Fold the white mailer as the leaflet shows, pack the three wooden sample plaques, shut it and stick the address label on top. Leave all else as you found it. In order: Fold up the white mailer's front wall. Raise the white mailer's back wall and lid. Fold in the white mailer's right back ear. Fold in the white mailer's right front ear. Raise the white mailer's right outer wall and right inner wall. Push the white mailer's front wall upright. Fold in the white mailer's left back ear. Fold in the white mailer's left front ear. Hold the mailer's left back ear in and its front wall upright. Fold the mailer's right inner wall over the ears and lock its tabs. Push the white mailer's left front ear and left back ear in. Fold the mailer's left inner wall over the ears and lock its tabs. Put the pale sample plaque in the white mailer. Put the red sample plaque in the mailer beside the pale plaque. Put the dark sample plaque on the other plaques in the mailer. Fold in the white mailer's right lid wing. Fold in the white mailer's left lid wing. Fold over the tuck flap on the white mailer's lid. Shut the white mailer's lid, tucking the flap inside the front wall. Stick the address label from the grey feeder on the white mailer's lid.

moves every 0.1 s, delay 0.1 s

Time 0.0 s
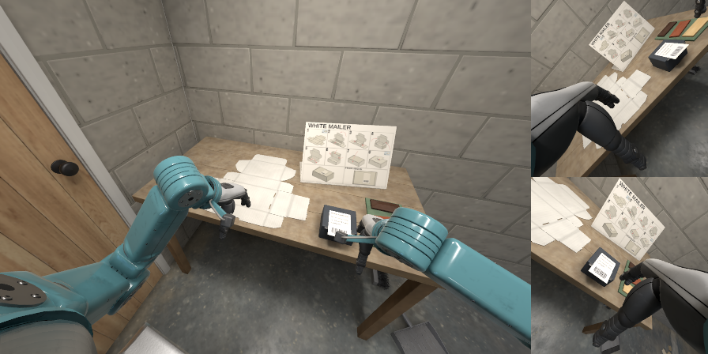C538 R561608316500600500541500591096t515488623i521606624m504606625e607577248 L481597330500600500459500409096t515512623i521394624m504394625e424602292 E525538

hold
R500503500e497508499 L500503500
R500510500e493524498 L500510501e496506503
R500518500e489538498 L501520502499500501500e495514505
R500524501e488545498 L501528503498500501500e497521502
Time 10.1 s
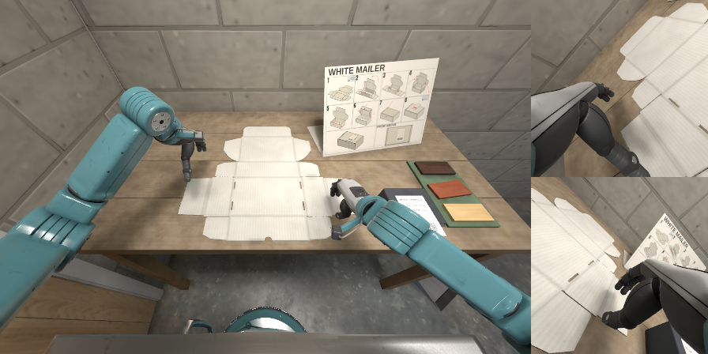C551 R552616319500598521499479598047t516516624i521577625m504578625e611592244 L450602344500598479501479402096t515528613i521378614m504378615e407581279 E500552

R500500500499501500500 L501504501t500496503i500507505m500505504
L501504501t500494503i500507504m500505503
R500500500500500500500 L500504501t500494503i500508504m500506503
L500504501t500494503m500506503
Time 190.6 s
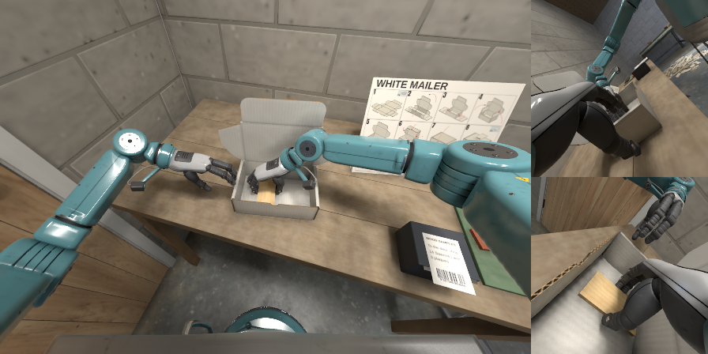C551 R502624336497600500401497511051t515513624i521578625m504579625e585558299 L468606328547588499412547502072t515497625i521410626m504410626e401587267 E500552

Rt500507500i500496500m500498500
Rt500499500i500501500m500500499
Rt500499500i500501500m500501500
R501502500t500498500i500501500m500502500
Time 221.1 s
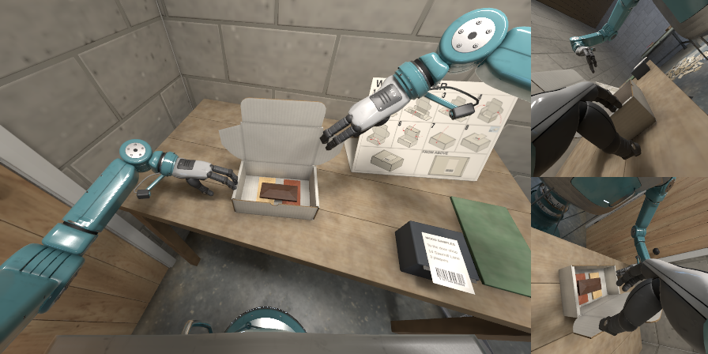C551 R546570335483592535411501454067t515506624i521588626m504588626e619531279 L468612329551586500414551502073t515497625i521410626m504407625e403590266 E500552

R497506523498493500500 Li500503500
R493510535497490501500i500500499 Lm499512501
R493513533497495502500e474505525 Lm499512501
R495514522499502504500t500501500i500498500m500498500e488506511 Lm499513501
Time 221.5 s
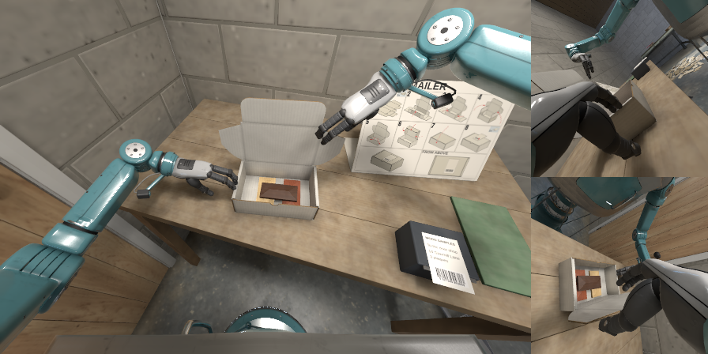C551 R543573345478593530416497446068t515505624i521588625m504589626e610533289 L469612329551586500414551503073t515497625i521411625m504407626e403590266 E500552

R498515512500510507500t500505500e504509497 L501513500
R499517506501515508500t500501500m500499499 Li500501500m499513500
R499518504501517508500t500503500i500497500m500499499 Lm499514500
R498516502501518507500t501509500i499493500m500496500
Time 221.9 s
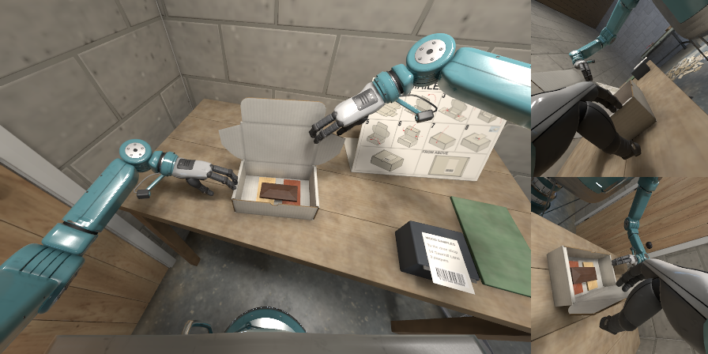C551 R542578349475591534409490459064t515508624i521587626m504587625e612536287 L468612329551586500414551502072t515497625i521411625m504408625e403590266 E500552

R498511499502518505500t500502500i500498500m500497500
R499506497502518504500t500506500i500497500m500497500 Li500500501m499514500
R499504495501519503500t500498500i500501500 Li500499500
R498505495501519503500i500499500m500497500 Lm499515500
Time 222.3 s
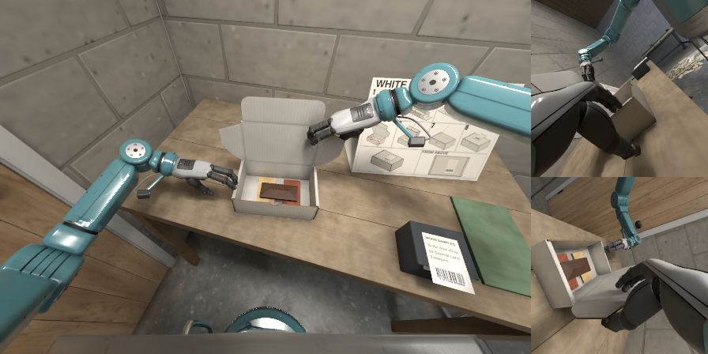C551 R542582348480588543402484488056t513513624i521582626m504585625e620538279 L469612329551586500414551502073t515497625i521410626m504408625e403590266 E500552

R497506493501519504500t502504500i500497500m500498500e510489487
R495508491500517504500t503512499i500493499m500496500
R489511487500513503500t503521497i500488498m500494499
R483513484500507500500 Lm499516500
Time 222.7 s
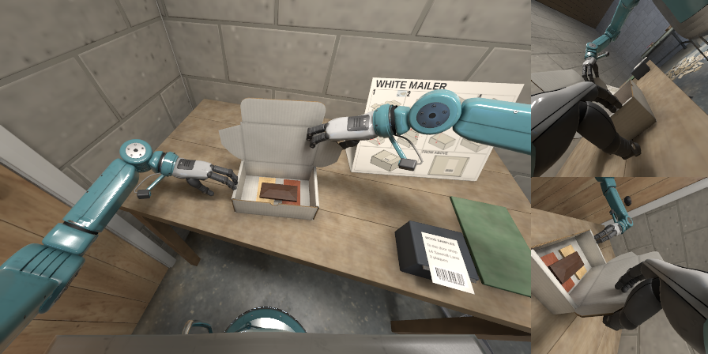C551 R540584344486587548403479509047t514518624i521577625m505582625e623535275 L468612329551586500414551502073t515497625i521410625m504408625e403590266 E500552

R478512485499497496500t502511499i500493500m500493500
R474512488499489493500t502505499i500498500m500496500
R471512493499485493500t502498501i500503501m500499501e481497523 Li501499500
R471511499498484494500t501493501i500507501m500502501e476498526 Lm499516500
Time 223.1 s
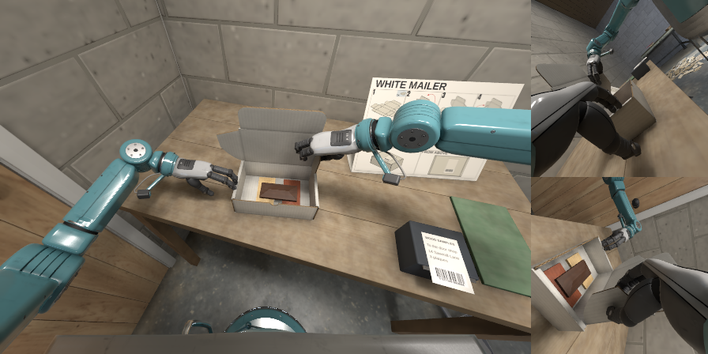C551 R531589338488588547401485503031t514526623i521569624m505575624e620533279 L468612329551586500414551503072t515497625i521410625m504408625e403590266 E500552

R473508507498483496500t500487501i500512501m500506501
R476505513498482500500t500493501i500505501m500501500 Li500498500m499517500
R482502518498482502500t500493500i500505500m500503500
R489500520498484504500t500496500
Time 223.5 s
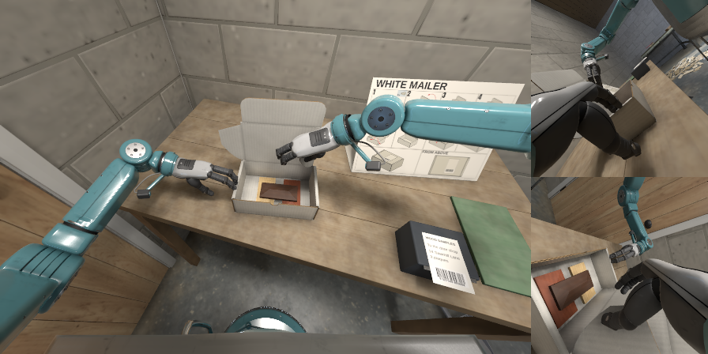C551 R520592340481589541403489479051t516513624i521579626m505579625e611535288 L469612329551586500414551503073t515497625i521410625m504408625e403590266 E500552

R494499521498489506500t499498500
R498499518498493506500t498500500
R500499511t497501500 Lm500518500
R500500505500499501500t497502500
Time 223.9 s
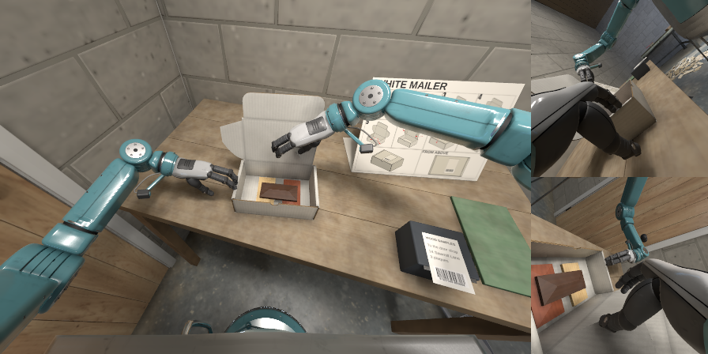C551 R518591347469589534408481465056t517510624i521581625m505581625e605544293 L469612329551586500414551503073t515497625i521409625m504408625e403590266 E500552

R500501503t496502500
hold
Rt496501500 Li500501500
R502502492501503497500t496501500
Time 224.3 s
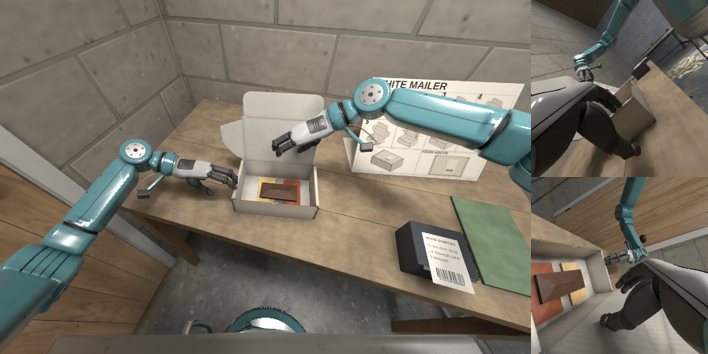C551 R518590347468589534408481465054t517512625i521581625m505581625e604544293 L469612329551586500414551503073t515497625i521408625m504408625e403590266 E500552

R505503478503508493500t496502500e516478490
R512500472503508493500t499501500e523474484 Lm499519499
R518496474501504495500t500501500i500499500m500499500
R521495479500499496500t501503500i500498500
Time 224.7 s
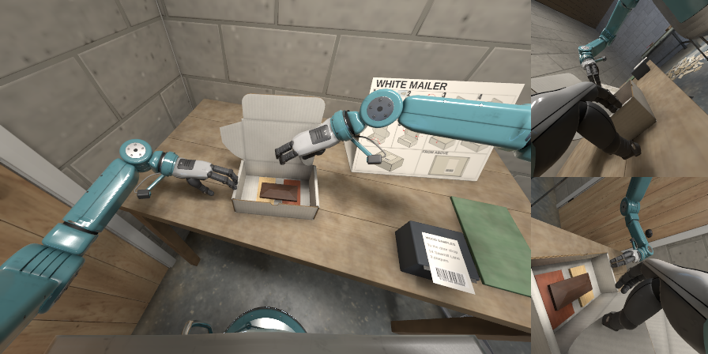C551 R522590338479589540404489473053t514513625i521581625m505581625e610537289 L469612329551586500414551503073t515497625i521409625m504408625e403590266 E500552

R522494483499496497500t502511499i500493500m500496500
R520496485499499498500t502515498i500490499m500495499
R517498485500504499500t500497500i500501500m499500500
R513499483501511499500t500490500i500507500m500504500 Li500501500
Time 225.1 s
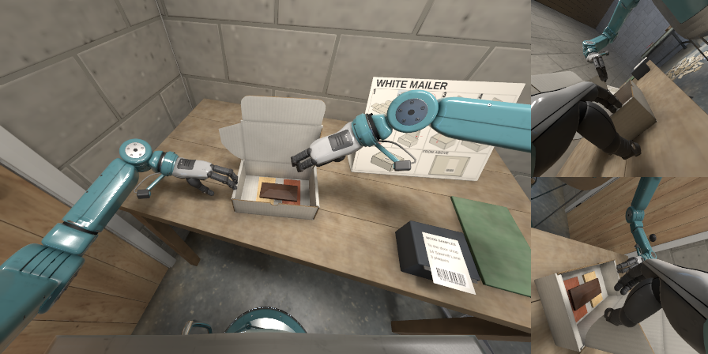C551 R531588330482590540404493473037t516524624i521574625m504577625e620534279 L469612329551586500414551503073t515497625i521409625m504409625e403590266 E500552

R510501482501516500500t499494501i500503501m500500501e514488480
R508503484499516502500t500494500i500504500m500503500e512492482
R509506487496513505500t500498500i500501500m500501500e511500483 Li499501500m500519500
R511512493492509508500t500493500i500506500m500506500
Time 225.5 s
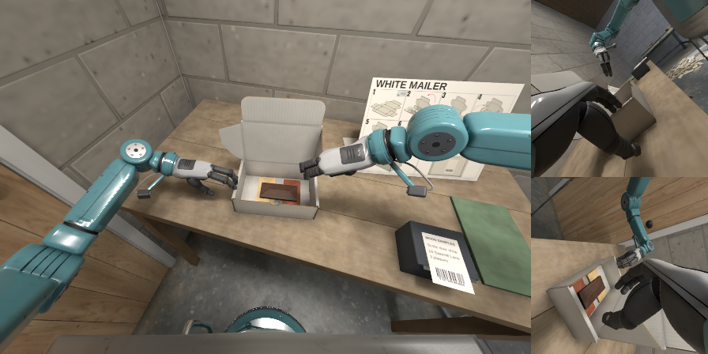C551 R536589323488590542401490494052t515514624i521580625m504580625e626532271 L469612329551586500414551503073t515497625i521409625m504409625e403590266 E500552

R513516498489505511500t500499500i500501500m500501500
R514518501487503513500t500495500i500505500m500505500
R514518502487503514500t500499500i500501500m500501500
R514518502487503514500t500494500i500506500m500506500 Li500501500
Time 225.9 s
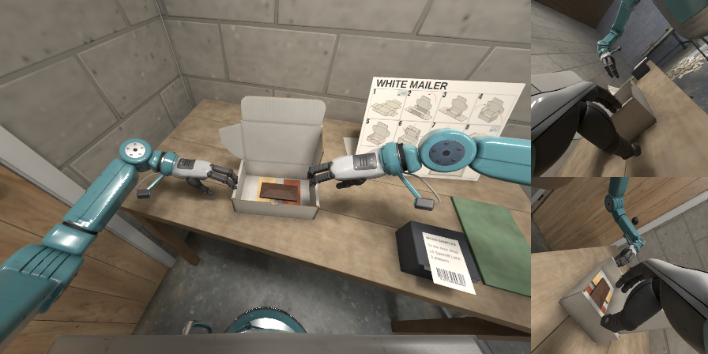C551 R540594321477593529403475502059t515510624i521584625m504584625e628536267 L469611329551586500414551503072t515497625i520410625m504409625e403590266 E500552

R515519501487503513500t500499500i500501500m500501500
R514519501487503513500t500494500i500505500m500505500 Li501500500
R514519501487503514500m500504500
R510514501491502510500
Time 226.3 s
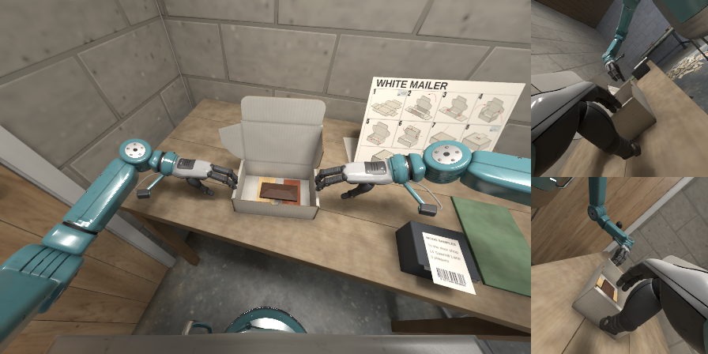C551 R546603320457590511411456514070t515504624i521589626m504589626e630547262 L469611329551586500414551503072t515497625i521409625m504409625e403590266 E500552

Li500500501
hold
R499500502500500500500 Lm499519499
Li500501500
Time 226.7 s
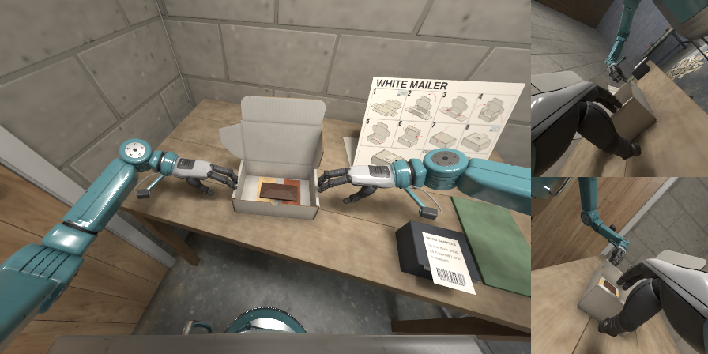C551 R547604320454588509413453516072t515503624i521590626m504591625e630548262 L469611329551586500414551503073t515497625i521409626m504409625e403590266 E500552

hold
R500501501
hold
hold
R499501501
Li500500499
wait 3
R500514502
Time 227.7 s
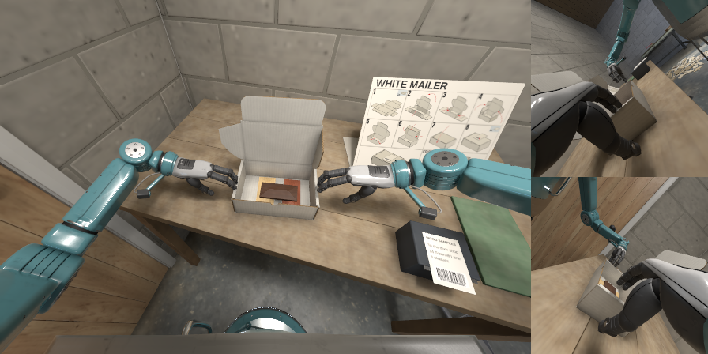C551 R547604320454588509413453516072t515503624i521590626m504591625e630548262 L469611329551586500414551503072t515497625i521409625m504409625e403590266 E500552

R500525502e496518500
R500527501e495522499
R500521501e496517498
R501516501
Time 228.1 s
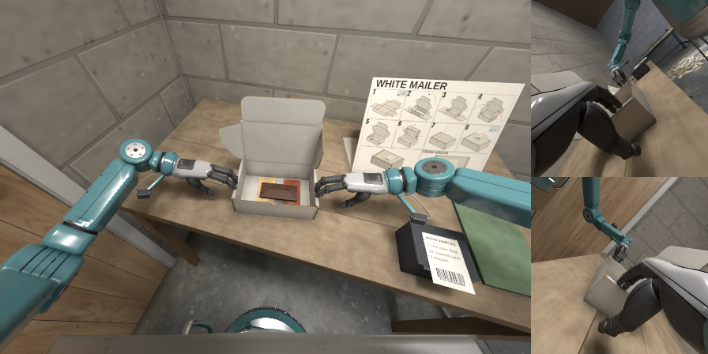C551 R547611321453588509414452516074t515503624i521591625m504593624e628554262 L469612329551586500414551503072t515497625i521409625m504409625e403590266 E500552

Rm500496501 Lm501519499
Rm499494502
Rm499493502
Ri499496500m499492502
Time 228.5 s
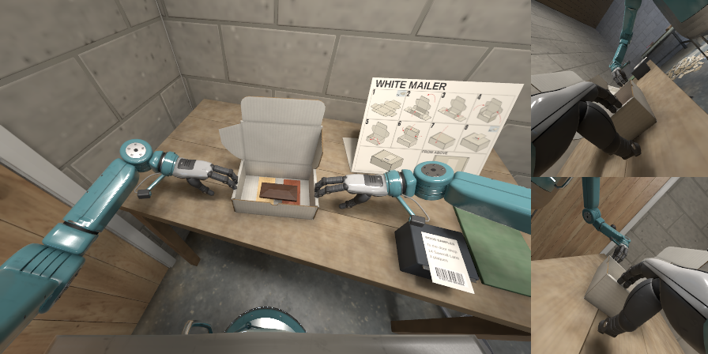C551 R547612321451587510415450515077t515503624i521593625m505595624e628557261 L469612329551586501414551502072t515497625i521409625m504409625e403590267 E500552

Ri499495500m499491502 L499507500i500501501m500510500
Rm499491502 L498489501499500507500
R499511501i500495501m499490502 L498472501501501508500t500497500i500503500m500503500
Rm499490502 L501460501504502509500t500494500i500506500m500499500
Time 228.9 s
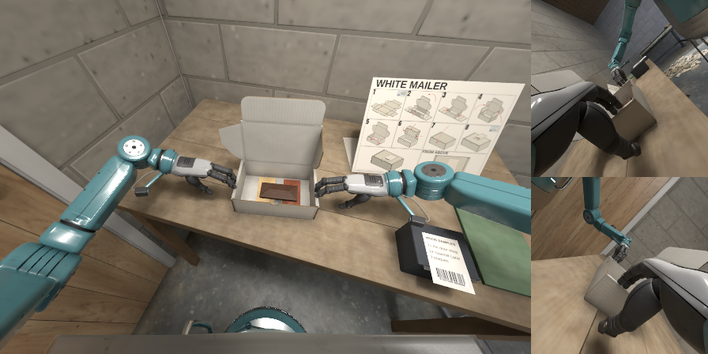C551 R547612320451586510415450515075t515503624i521592625m504594624e628556261 L468608329547588500412547502068t515497625i521410626m504417625e402589267 E500552

Rm499490502 L505461500506503511500t501491500i500507500m500498500
Rm499490502 L506464501507504511500t500499500i500502500m500501500
Ri500496501 L506466504508506509500t500498500i500502500m500502500
Rm499489501 L505469506508508508500t500493500i500506500m500505500
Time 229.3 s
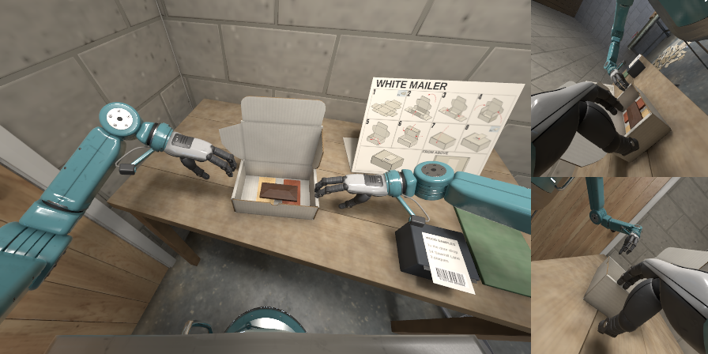C551 R547612321451586510415450515074t515503624i521591625m504593625e628556261 L469592329534594507406533510060t515491625i521416626m504415625e400582273 E500552

Ri500496500m499489501 L505473509509509507500t500500499i500499500m500501500
L504477512509511506500t500502500m500499500
Ri500496500m499489501 L504480514510513505500t500506500i500495500m500497500
L504482515510514504500t500503500
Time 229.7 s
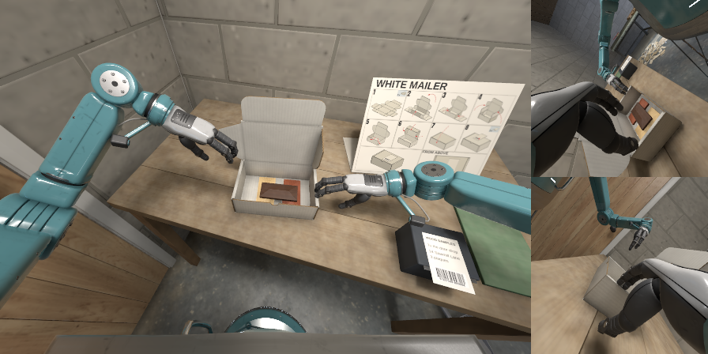C551 R547612321451586510415450515074t515503624i521591625m504592625e628556261 L471581333526595515406521528059t515490624i521416626m504416625e403574282 E500552

Rm499488501 L504484516510515504500t500503500i500498500m500497500
L503484517510515504500i500498500
L504485518510515504500t500503500i500497500m500497500
L505487520510515503500t500502500i500498500
